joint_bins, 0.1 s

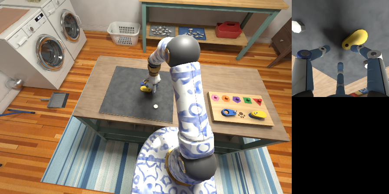R joints -21 45 0 96 0 39 5, 523 174 61, 0 0 -100, 96 27 0, 60, tips 0 -38 146, 33 19 146, -32 19 147. Torso joints 544. Base. Camera 8 159 778, 52 6 -85, 12 -99 0

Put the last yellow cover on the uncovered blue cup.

123 134 129 118 127 133 130 108 128 128 128 128 128 128 128 128 128 128 128 128 128
